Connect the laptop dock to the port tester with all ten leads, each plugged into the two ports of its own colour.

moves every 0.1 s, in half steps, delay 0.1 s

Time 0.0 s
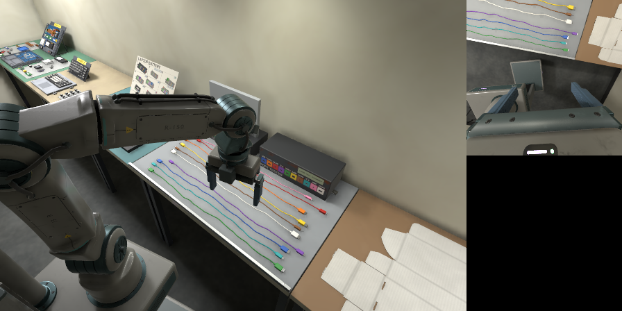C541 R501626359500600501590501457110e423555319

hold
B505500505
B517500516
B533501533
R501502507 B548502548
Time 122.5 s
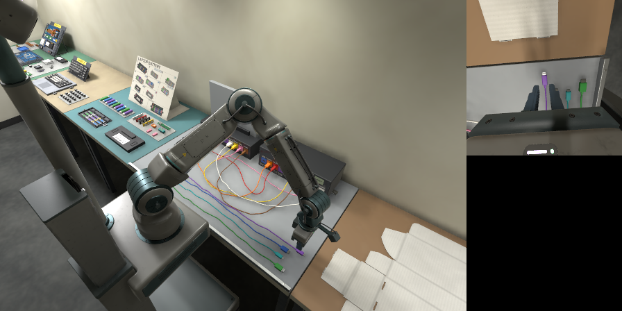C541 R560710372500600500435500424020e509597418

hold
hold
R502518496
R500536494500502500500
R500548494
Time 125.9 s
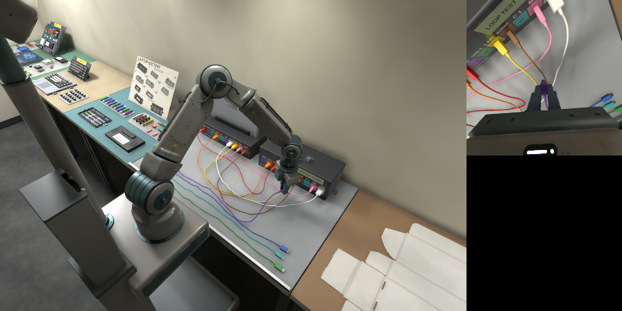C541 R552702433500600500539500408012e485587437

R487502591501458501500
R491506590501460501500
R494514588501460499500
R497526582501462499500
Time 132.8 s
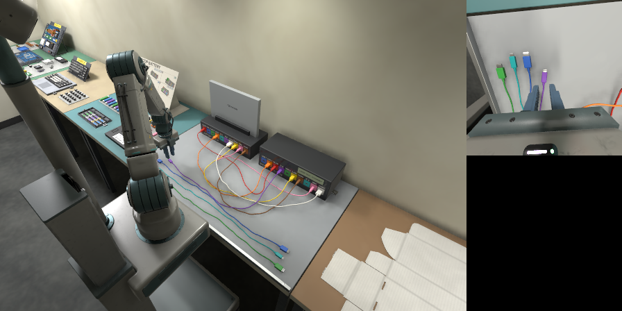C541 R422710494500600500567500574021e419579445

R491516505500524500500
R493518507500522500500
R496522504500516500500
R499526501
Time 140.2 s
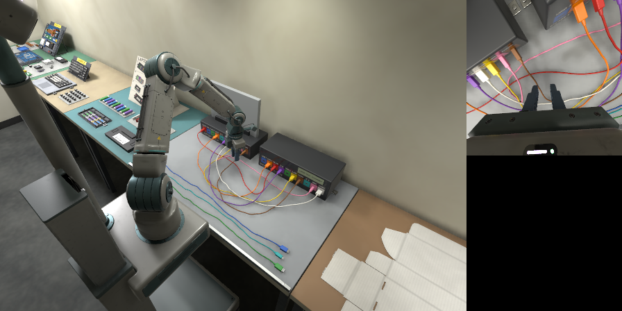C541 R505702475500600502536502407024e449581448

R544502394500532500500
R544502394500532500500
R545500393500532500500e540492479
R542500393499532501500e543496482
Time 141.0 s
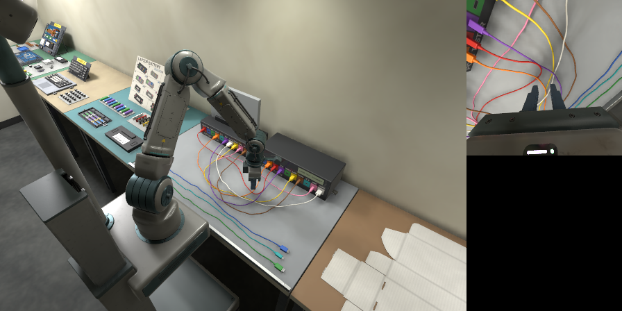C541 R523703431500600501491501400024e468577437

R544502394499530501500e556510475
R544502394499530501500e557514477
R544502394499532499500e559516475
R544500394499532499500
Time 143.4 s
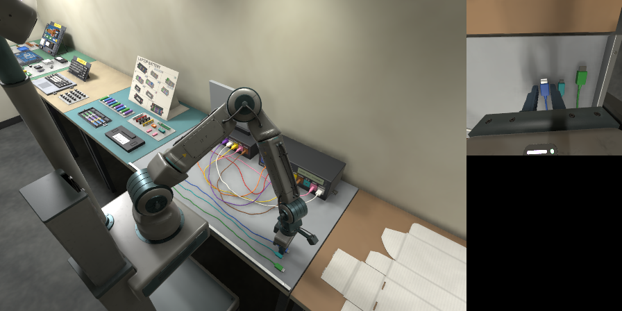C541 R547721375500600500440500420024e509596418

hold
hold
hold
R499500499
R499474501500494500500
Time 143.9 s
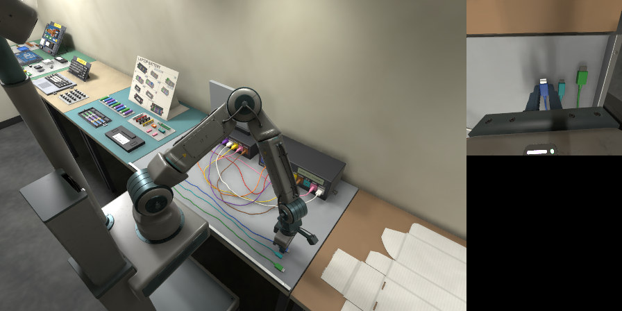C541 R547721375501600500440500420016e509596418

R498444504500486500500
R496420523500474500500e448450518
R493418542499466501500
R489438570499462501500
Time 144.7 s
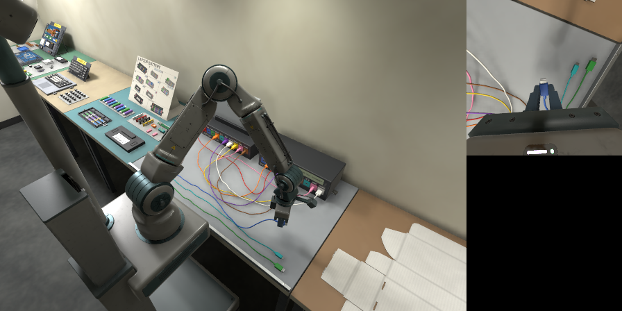C541 R543703396500600500476500403016e488581427

R482500604500460500500e457496539
R482500604500460500500
R483500603501460501500
R483500603501462501500
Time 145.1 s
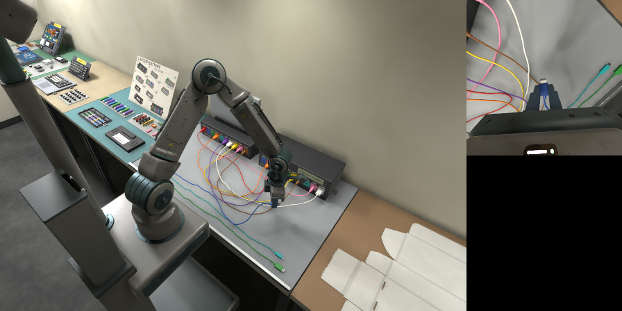C541 R539703417500600500504500400016e479581434

R483500603500462500500
R481502603500460500500
R481500603501460499500
R482500601501460499500e471512530
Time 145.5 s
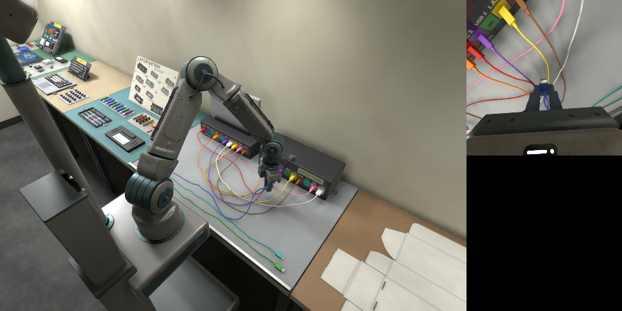C541 R535703438500600500532500405016e473582440

R483500603500462500500
R483502606500462500500
R483504603501462501500
R488514599501460501500
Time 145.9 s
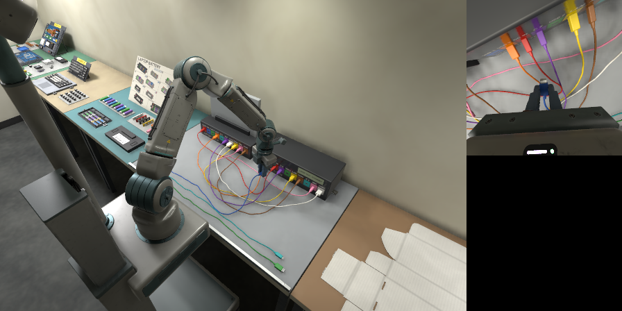C541 R531703459500600500557500418016e468585446

R492528592500462500500
R500540571500470500500
R507542543501482499500
R511530520503492500500
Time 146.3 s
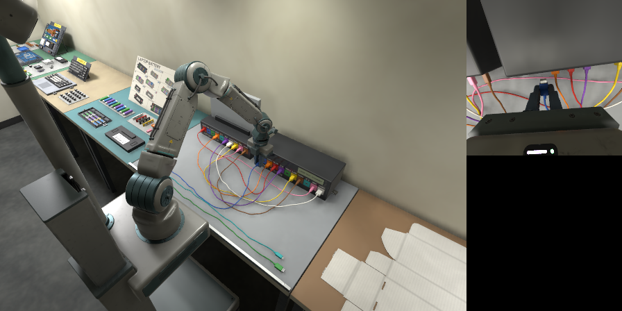C541 R530709476500600499574500433016e470593452

R508512512
hold
hold
hold
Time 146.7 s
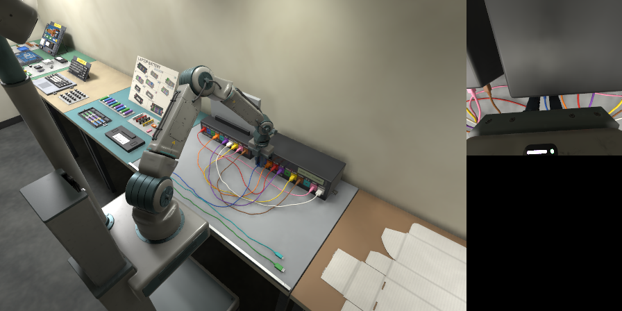C541 R531712478500600501576501435016e471594453

hold
R506498503
R510498507
R511498512
R512498513e501514510
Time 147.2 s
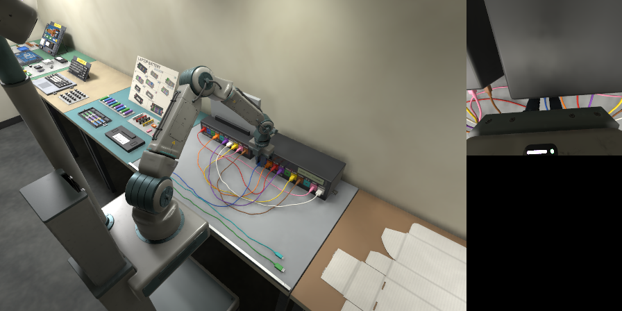C541 R532711479500600501576501435016e472595453

R516500518
R522500523
R520500525
hold
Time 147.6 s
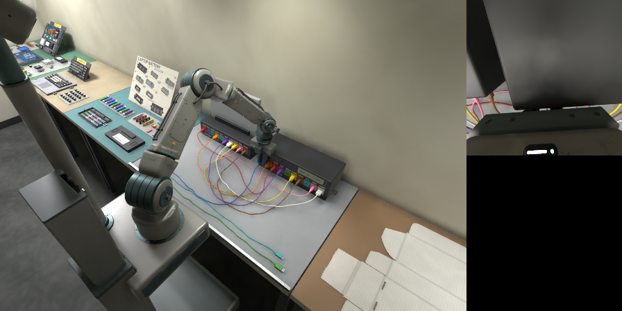C541 R534711481498600499576501435016e473599455

R508500509
R500500500
R497500497
hold
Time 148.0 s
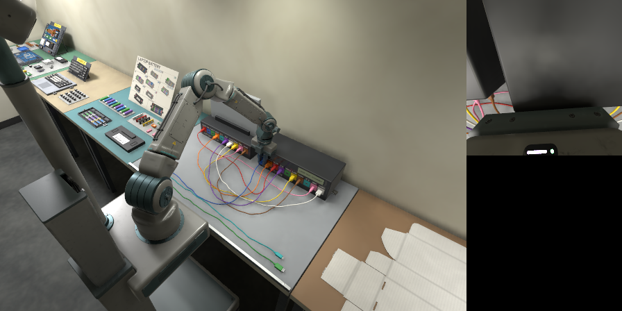C541 R535711481500600500576501435016e472597454

hold
R499500499500500500510
R499500499500500500506
R497494500
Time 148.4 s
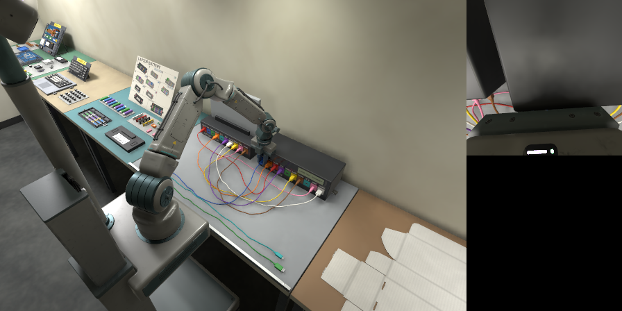C541 R534711481500600501576501435026e472597454

R492472497500494500500
R479450495500488500500
R448448497500478500500
R415464505499470501500
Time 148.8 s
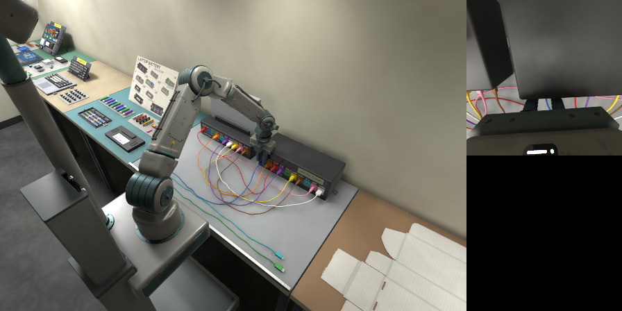C541 R531705480500600501579501439022e468590451

R393484512499462501503
R390496514500462500500e438464489
R390502514500462500500
R389502516500464500500
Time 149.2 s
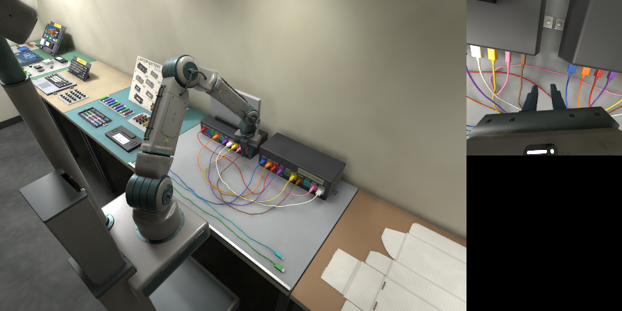C541 R510702482500600501592500461025e455582448

R389502516500462500500
R389502513500462500500
R389502513499462501500
R390500514499464501500
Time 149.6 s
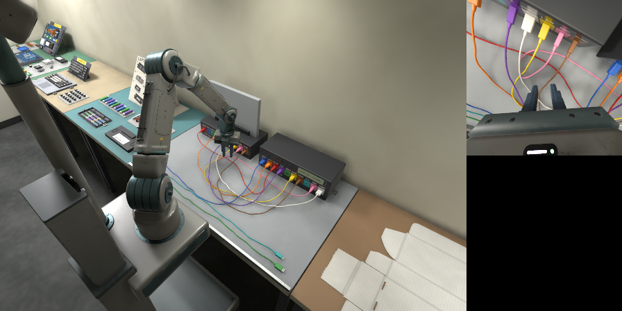C541 R488702485500600501599500487025e445577444

R392502516500464500500e447488489
R389502516500462500500e447490489
R388502514500462500500e449492490
R390500514500464500500e452494490
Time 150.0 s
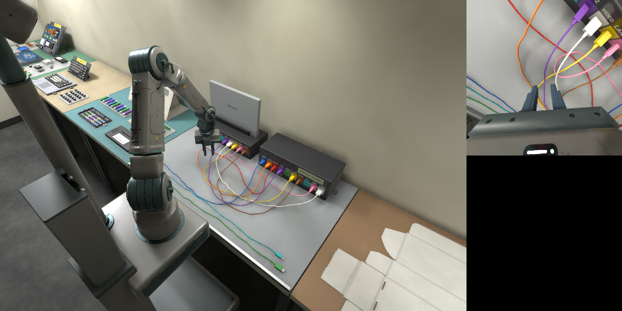C541 R465703488500600500599500513025e434575442

R390500514501464501500e452496490
R390502514499462501500
R389502516499462501500
R392502516500462500500
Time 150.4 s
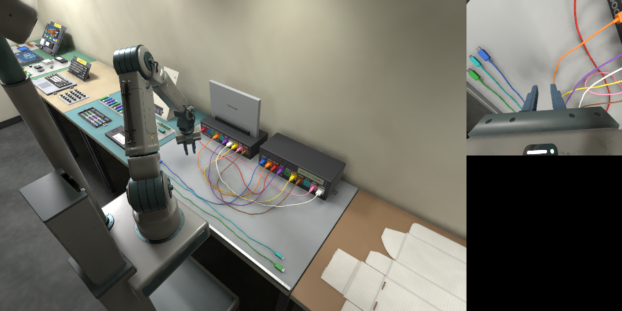C541 R442703491500600500592500539025e424574440

R390502514500464500500
R390504514500464500500
R390510514500464500500
R399518515501464501500
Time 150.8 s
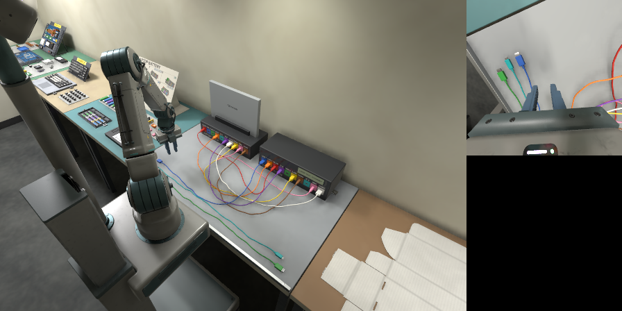C541 R420703493500600500579500561025e415576440

R426532509501470501500
R459538506500478500500e475528520
R486528502500488500500e487520515
R496510501e497508506
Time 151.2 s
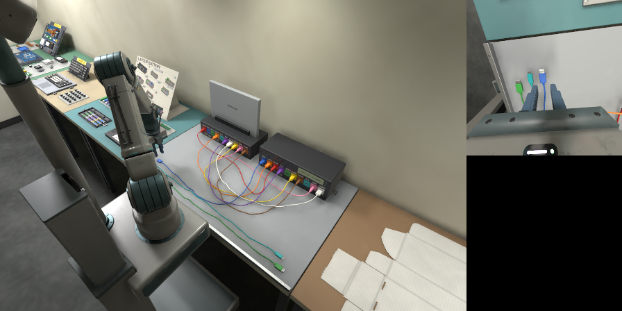C541 R407710495501600500566500575025e410581443

Re501500501
hold
hold
R500518500
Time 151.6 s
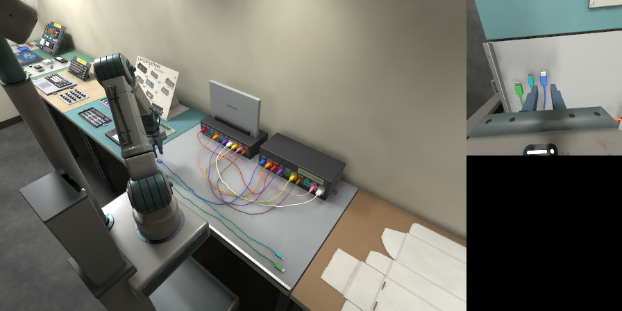C541 R406710495500600500565500576025e410581443

R499536499
R499548499
R500548500
R501536499
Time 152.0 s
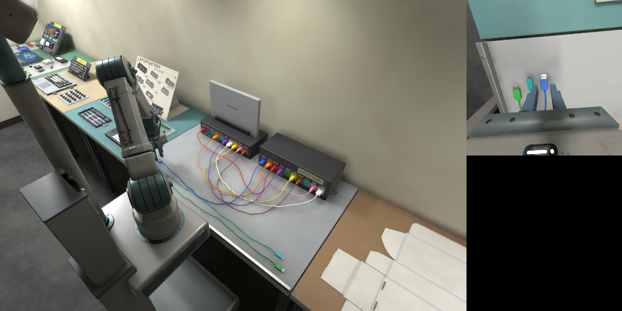C541 R406717495500600500565500576025e409586448

R500522500
R500508500
hold
hold
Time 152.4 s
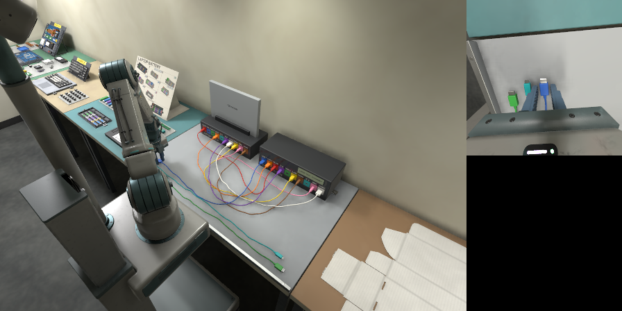C541 R406721495500600500565500576025e409588450

R500502500500500500475
hold
hold
hold
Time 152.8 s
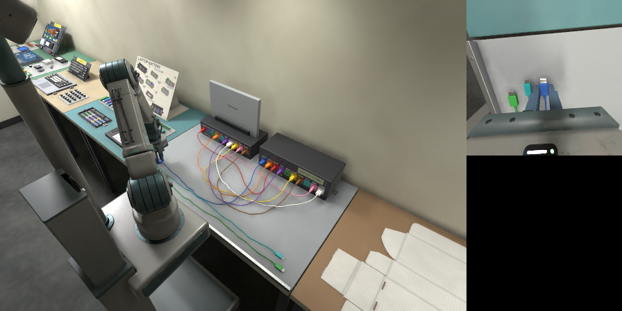C541 R406721495500600500565500576016e409587450

R500490500500504500500
R500464500500512500500
R504440504500522500500
R511430506500530500500
R523438516500538500500
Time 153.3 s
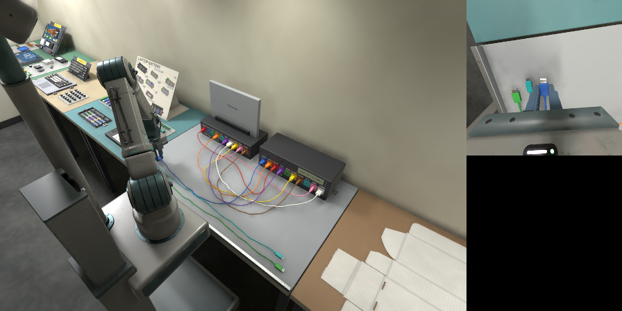C541 R407713495500600500573500568016e409582444

R533448527500540500500
R543462534499540499500e502496496
R551476540499540499500e503508509
R554488543500540500500e506514519
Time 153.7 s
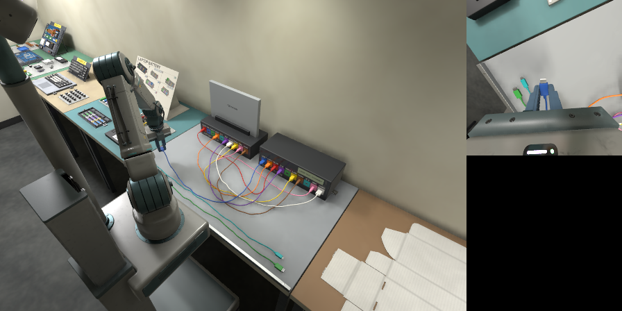C541 R414703501500600500589500546016e410580443

R558494545500542500500
R556498543500542500500
R556500543501540499500
R555500545501540499500
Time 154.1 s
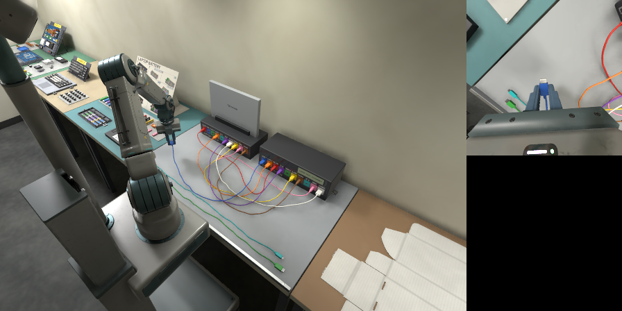C541 R425702510500600500598500518016e413584448

R558500545501540499500
R556500543500540500500
R556500543501540501500
R555500545501540501500
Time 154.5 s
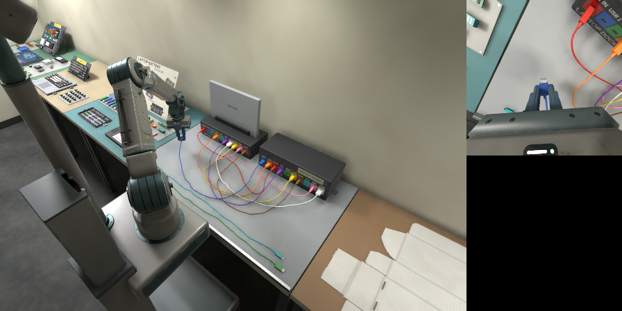C541 R436702519500600500599500489016e416590454

R555500545501540499500
R556502543501540499500e511542533
R555506545500540500500e517544533
R554512543500542500500e524548535
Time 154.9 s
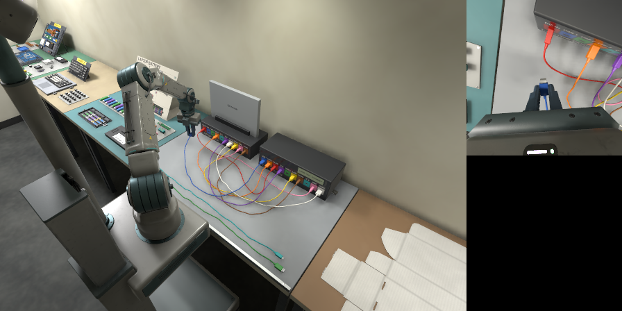C541 R448703528500600500592500462016e420598461

R552522542500542500500e527552535
R544532536501536499500
R533540530501526499500
R522534521501516499500
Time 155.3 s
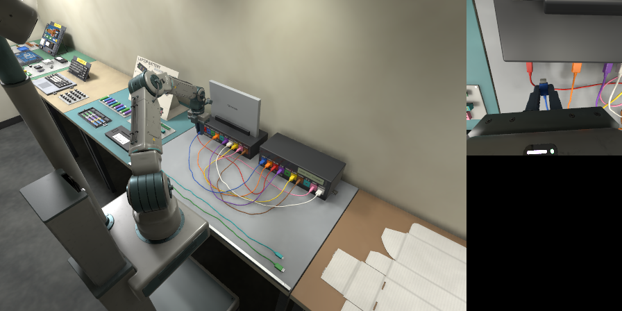C541 R457708537500600500579500438016e425609467

R512518513
hold
R501500501
hold
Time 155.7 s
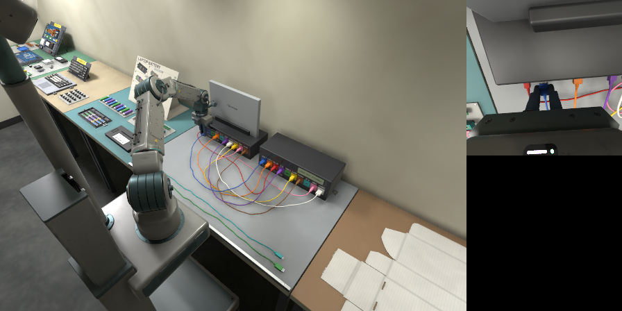C541 R460711539501600500576500435016e426611469

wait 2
R504500504500500503500
R510500510
R512500513501502501500
R512500513
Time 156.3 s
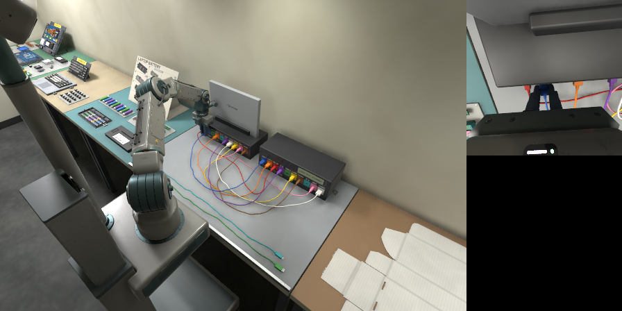C541 R461711540499600500576501435016e428613470

R516500518
R523500525
R520500525
R516500518
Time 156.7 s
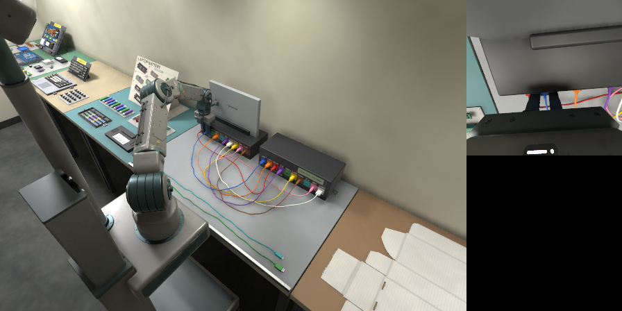C541 R463711543499600499575500434016e431616471

R508500509
R500500500
R497500497
hold
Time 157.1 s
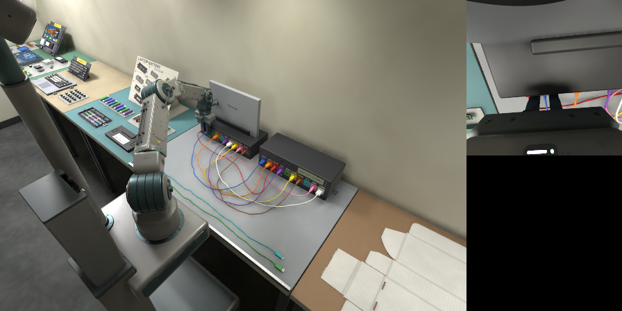C541 R463711543499600501575501434016e430614470

hold
R499500499
R499500499500500500510
R499500499500500500506
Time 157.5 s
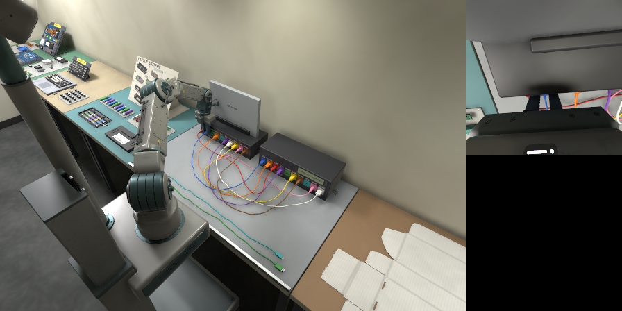C541 R463711543499600501575501434024e430614470

hold
hold
R499496499
R495474494500494500500
R488452487500486500500
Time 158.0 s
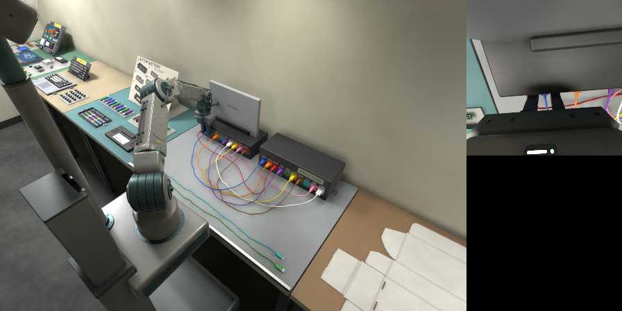C541 R462711542499600501575501434022e429613470

R473450473500474500497
R456464462500466500500e467446470
R445482453499460499500
R441494451499460499500
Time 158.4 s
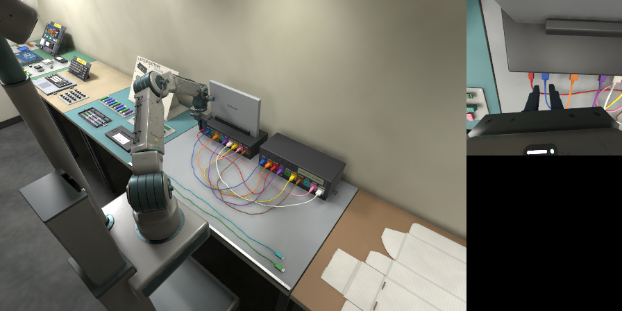C541 R456702537499600501587501450019e424602464

R442500450499460501500
R441502451499460501500
R441502451500460500500
R441502451500460500500
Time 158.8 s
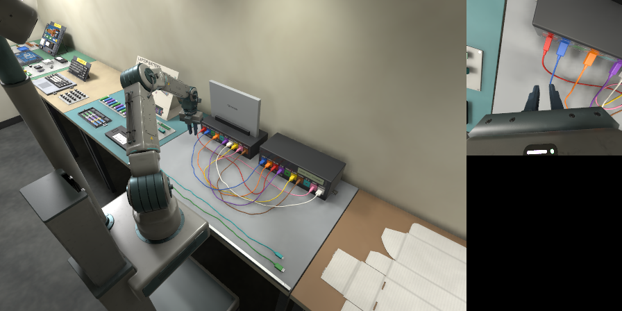C541 R444702526499600501597501477019e419593457

R442500450500460500500e476468468
R444500451499460499500
R441502451499460499500
R441502451499460501500
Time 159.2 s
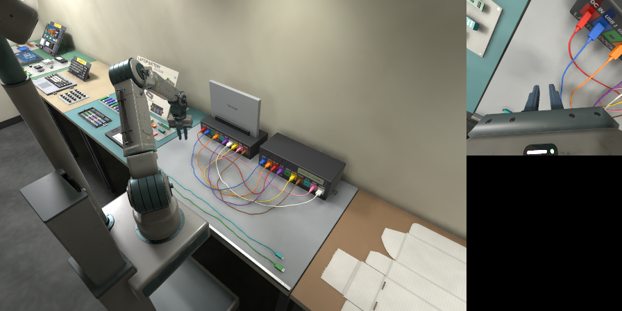C541 R432702516500600501600500505019e414587450

R442500450499462501500
R441500451500462500500
R441502451500460500500
R442502453500460500500
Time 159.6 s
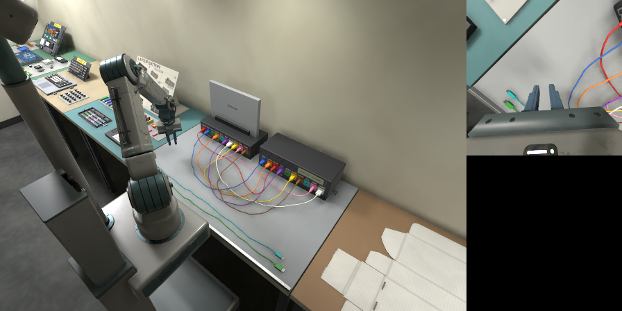C541 R420703506500600501595500532019e412581444

R442502450500460500500
R441504451500460500500e478484474
R442510453500460500500
R445518455500462500500
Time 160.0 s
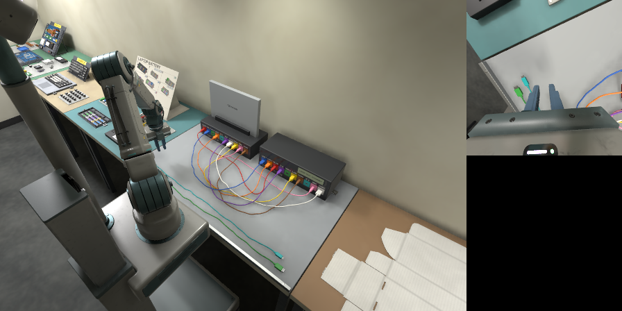C541 R408703496500600501582500558019e408578439

R459530464497466500500
R474538475497470500500
R490528490500482500500
R496510496
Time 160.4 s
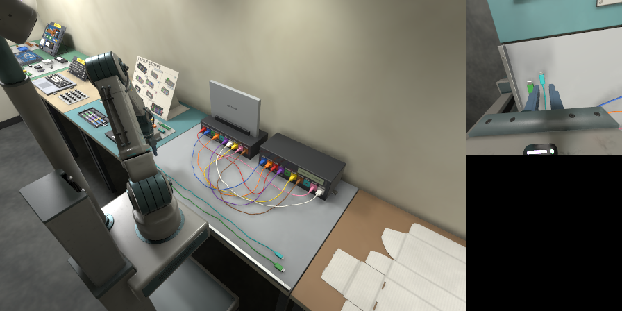C541 R401710489500600500566500575019e406579440

hold
R500500500
hold
hold
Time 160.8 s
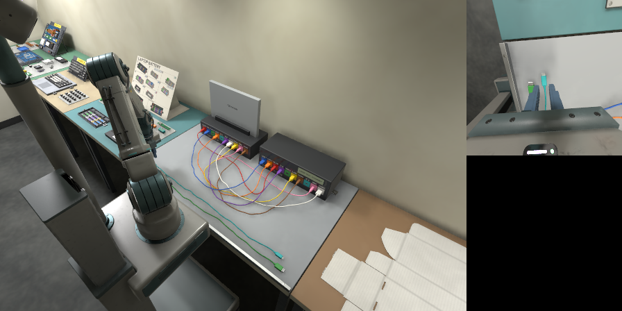C541 R401710489500600500565500576019e406579440

R499518499
R499536499
R501548499
R503546500
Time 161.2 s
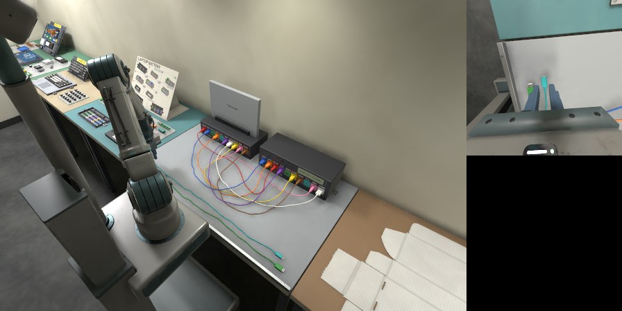C541 R400715489500600500565500576019e406583443

R501536499
R499522499
R499510501
hold
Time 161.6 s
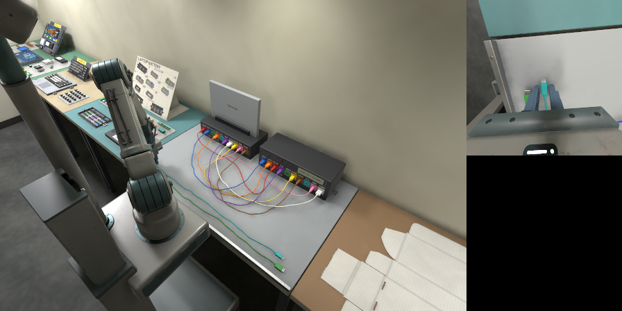C541 R401721489500600500565500576019e405586446

hold
R500504500500500500481
hold
hold
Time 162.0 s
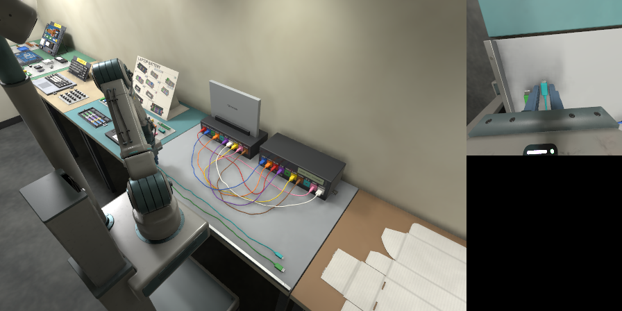C541 R401721489500600500565500576012e405586446

hold
R501498501
R501474501500508500500
R504446502500516500500
R514426503500526500500e499458455
